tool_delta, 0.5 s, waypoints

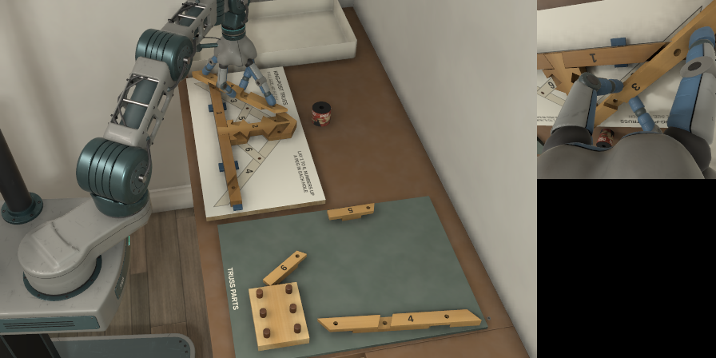R -99 1048 1307, 1 100 -9, 64 6 76, 20, tips 0 -21 156, 116 0 145, 0 18 155, -117 0 144. Base. Camera 1115, -1 73 68, 100 2 0

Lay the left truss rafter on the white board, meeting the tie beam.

R500504509498500499485t500516492i494500504m500473483r506500505 B500500500
